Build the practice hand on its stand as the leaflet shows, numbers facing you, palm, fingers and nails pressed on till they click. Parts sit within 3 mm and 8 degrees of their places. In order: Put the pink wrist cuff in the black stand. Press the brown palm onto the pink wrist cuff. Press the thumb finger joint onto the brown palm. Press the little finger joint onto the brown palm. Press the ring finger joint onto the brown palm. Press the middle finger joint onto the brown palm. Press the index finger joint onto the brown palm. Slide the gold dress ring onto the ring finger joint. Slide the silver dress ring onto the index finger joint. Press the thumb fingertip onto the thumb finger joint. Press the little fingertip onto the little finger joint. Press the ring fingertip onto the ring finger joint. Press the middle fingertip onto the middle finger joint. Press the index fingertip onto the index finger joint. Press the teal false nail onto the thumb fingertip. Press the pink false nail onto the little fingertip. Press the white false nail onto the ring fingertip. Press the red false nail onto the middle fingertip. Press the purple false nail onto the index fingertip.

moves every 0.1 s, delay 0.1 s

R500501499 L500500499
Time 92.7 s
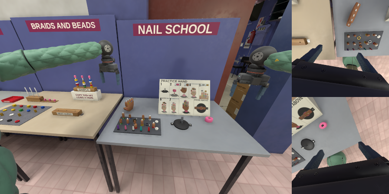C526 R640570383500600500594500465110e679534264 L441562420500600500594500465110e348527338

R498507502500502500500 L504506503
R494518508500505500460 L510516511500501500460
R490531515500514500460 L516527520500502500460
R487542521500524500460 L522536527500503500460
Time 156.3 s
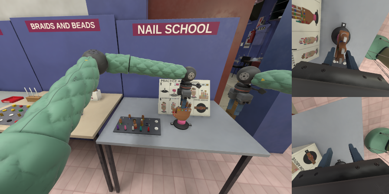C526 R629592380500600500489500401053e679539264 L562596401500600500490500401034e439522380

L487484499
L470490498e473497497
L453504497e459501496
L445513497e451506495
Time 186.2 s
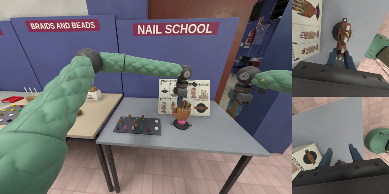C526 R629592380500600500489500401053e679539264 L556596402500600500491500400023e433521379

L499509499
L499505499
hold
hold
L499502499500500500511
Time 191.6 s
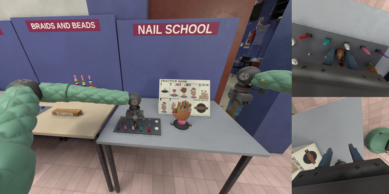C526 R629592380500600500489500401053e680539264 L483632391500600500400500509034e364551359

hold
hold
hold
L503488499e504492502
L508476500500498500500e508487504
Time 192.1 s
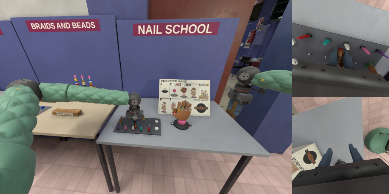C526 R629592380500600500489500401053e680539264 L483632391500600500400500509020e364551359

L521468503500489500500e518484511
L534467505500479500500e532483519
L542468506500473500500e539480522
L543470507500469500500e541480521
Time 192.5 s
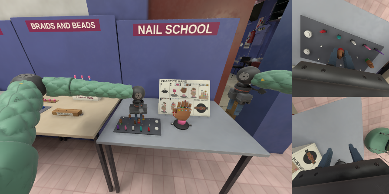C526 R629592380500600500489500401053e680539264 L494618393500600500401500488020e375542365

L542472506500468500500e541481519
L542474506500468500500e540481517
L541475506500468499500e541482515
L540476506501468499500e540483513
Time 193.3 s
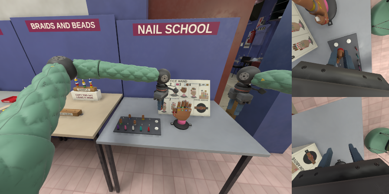C526 R629592380500600500489500401053e679539264 L527597398500600500448500415020e404527375

L543480507501473499500e546485506
L539483506501477499500e542487504
L527490504500486499500
L515497502
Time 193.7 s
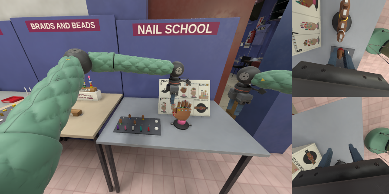C526 R629593380500600500489500401053e679539264 L546588402500600500487500401020e422520377

L505500501500499500500
hold
hold
hold
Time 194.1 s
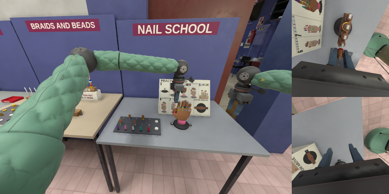C526 R629592380500600500489500401053e679539264 L550587402500600500492500400020e427519378

hold
hold
L498501499
L497501499
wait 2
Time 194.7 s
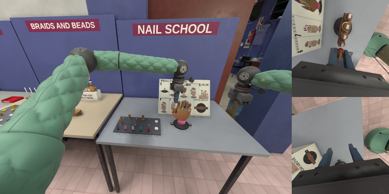C526 R629592380500600500489500401053e679539264 L550587402500600500492500400020e426520378

hold
L499509500
L498518500500499500500
L498522500
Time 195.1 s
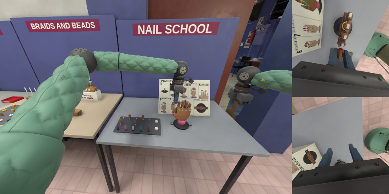C526 R629592380500600500489500401053e679539264 L550591402500600500492500400020e427521378

L499519499e504507503
L499514499
L499510499
L499509500
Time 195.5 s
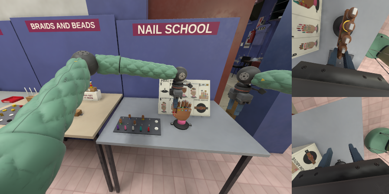C526 R629592380500600500489500401053e679539264 L550597402500600500492500400020e427523379

L499509500
L499511500
L498512499
L498511499500500500500
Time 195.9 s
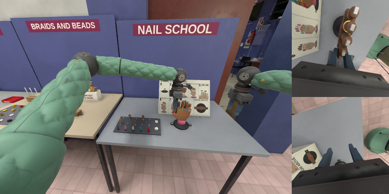C526 R629592380500600500489500401053e679539264 L550599403500600500492500400020e427525380

hold
hold
R499500500 L498503500
L498499500
hold
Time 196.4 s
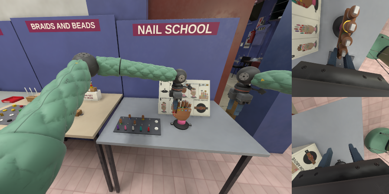C526 R629593380500600500489500401053e679539264 L550599403500600500492500400020e427525380

hold
hold
hold
L498499499501500500514
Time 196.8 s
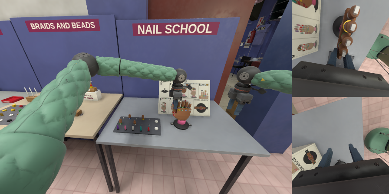C526 R629592380500600500489500401053e679539264 L550599402500600500492500400020e427525380

hold
L498499500500500500500
L499499500
hold
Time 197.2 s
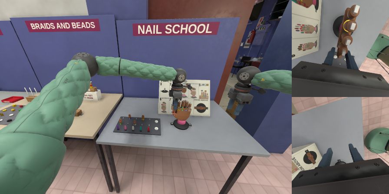C526 R629592380500600500489500401053e679539264 L549599402500600500492500400034e427525379

hold
hold
L494491499
L486483498e491492496
L469490497e474495494
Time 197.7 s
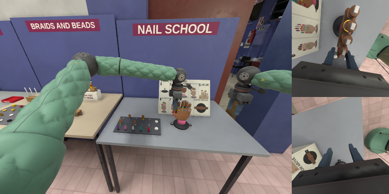C526 R629593380500600500489500401053e679539264 L549598402500600500492500400034e426524379

L453503497e459504493
L446512498e453511492
L446515497e452512490
L446518496e454514489
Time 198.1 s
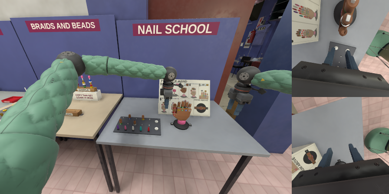C526 R629592380500600500489500401053e679539264 L532597402500600501492501400034e410524376

L448519496500501500500e456516488
L447521496e457517486
L449521497e458516484
L450521497e460517483
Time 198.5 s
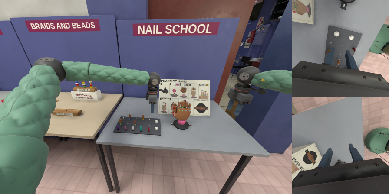C526 R629592380500600500489500401053e679539264 L509605400501600501492501400034e388530369

L449522497e459518481
L454522497e465517482
L460521497e471516484
L473517498500501501500
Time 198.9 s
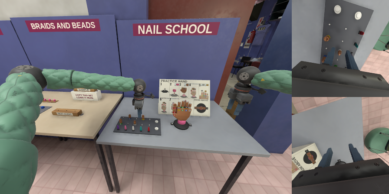C526 R629592380500600500489500401053e680539264 L489614399501600501492501400034e370537361

L486511498
hold
L499501499
L500500499
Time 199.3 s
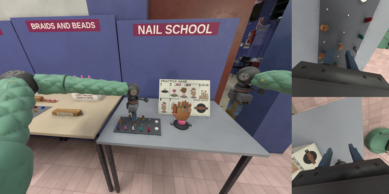C526 R629593380500600500489500401053e680539264 L481620399500600500491501400034e364541357

hold
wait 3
L501500499
hold
L501500499
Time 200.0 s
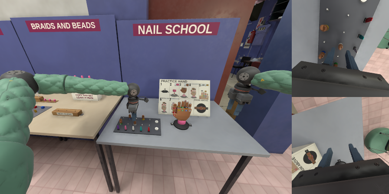C526 R629593380500600500489500401053e680539264 L481620399500600500491500400034e364541357

hold
hold
hold
L500510499
L500520499
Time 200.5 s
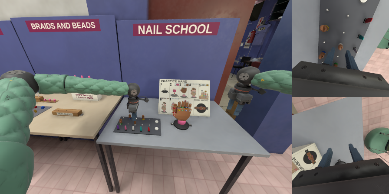C526 R629593380500600500489500401053e680539264 L481620399500600501491501400034e364541357

L500526499
L500525499e505506505
L500519498
L500511499
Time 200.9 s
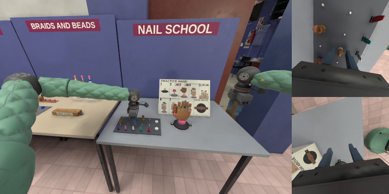C526 R629592380500600500489500401053e680539264 L481630399500600500491500400034e365544359

hold
hold
L500500499500500500466
hold
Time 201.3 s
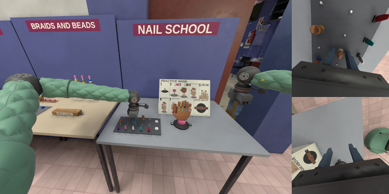C526 R629592380500600500489500401053e680539264 L481632399500600500491500400034e366545359

hold
hold
hold
hold
L500487499
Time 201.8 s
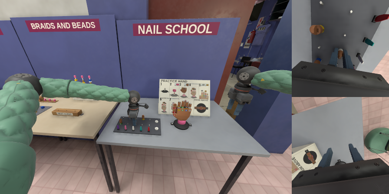C526 R629592380500600500489500401053e680539264 L481632399500600500491500400016e366545359

L503473499
L516462499e513485506
L530461499e524479513
L540462500e535477518
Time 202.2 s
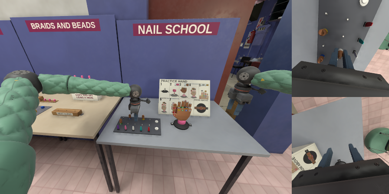C526 R629592380500600500489500401053e680539264 L486620399500600500491500400016e367542359

L544465500e539478519
L546467500e542480519
L546467500e542480517
L547469500e544481516
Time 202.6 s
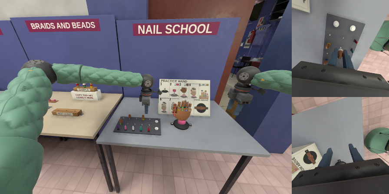C526 R629592380500600500489500401053e679539264 L504604399500600500491500400016e382532366

L549470500e546482515
L549471500e547483514
L549472500e547484512
L548474499e548486510
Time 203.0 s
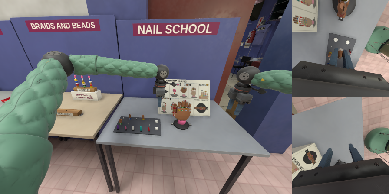C526 R629593380500600500489500401053e679539264 L525591400500600500491500400016e401523372

L549475499e549487508
L551475500e551488507
L550478500e551490506
L550480500500499499500e552492504
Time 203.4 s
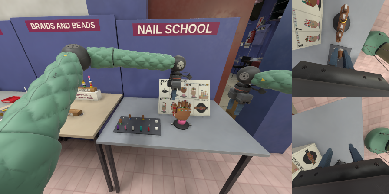C526 R629592380500600500489500401053e679539264 L547580400500600500491500400016e421516376

L551483500e553494503
L550490500e553498502
L545498500e548502502
L527507500
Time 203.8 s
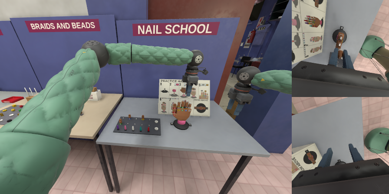C526 R629593380500600500489500401053e679539264 L569574400500600500492500400016e443513376

L510510500
L500507500
hold
hold
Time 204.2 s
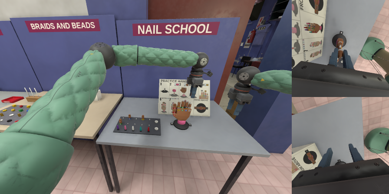C526 R629593380500600500489500401053e679539264 L574577400500600500492500400016e450515377

hold
hold
hold
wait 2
L498500500
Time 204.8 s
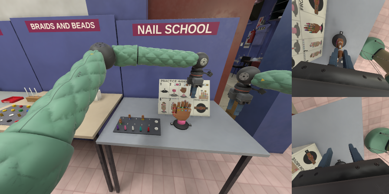C526 R629593380500600500489500401053e679539264 L574577400500600500492500400016e450515377

L497500500
hold
hold
hold
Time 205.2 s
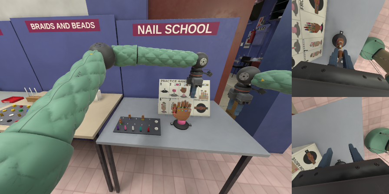C526 R629593380500600500489500401053e679539264 L574577400500600500492500400016e449515377

L499510499
L498519499
L498521500
L498518500e504509503
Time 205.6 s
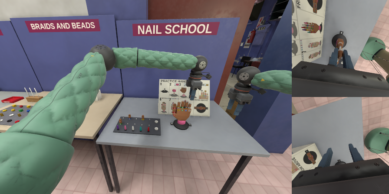C526 R629593380500600500489500401053e679539264 L574583400500600500492500400016e449517378

L499513499e505504501
L499510499e504506502
L499508499
L499509499
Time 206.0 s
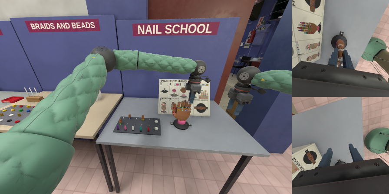C526 R629592380500600500489500401053e679539264 L574588400500600500492500400016e450519379

L499511499
L499512500
L498512500
hold
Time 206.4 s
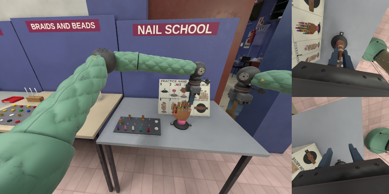C526 R629593380500600500489500401053e679539264 L574589400501600500492500400016e450520379

hold
L498503499
L498499499
L499498499
hold
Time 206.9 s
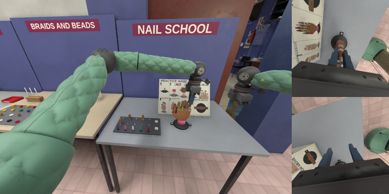C526 R629593380500600500489500401053e679539264 L574589400500600500492500400016e450520379

hold
hold
L498498500500500500518
hold
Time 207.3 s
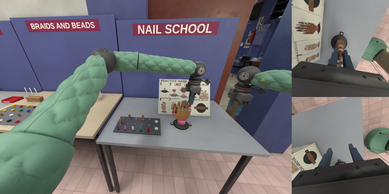C526 R629592380500600500489500401053e679539264 L574589400500600500492500400016e450520379

hold
L499499499
hold
hold
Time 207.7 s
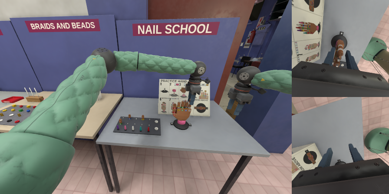C526 R629592380500600500489500401053e679539264 L574589400500600500492500400034e450520379

hold
hold
L495489500e500495498
L489480501e494491497
L473482503e478494498
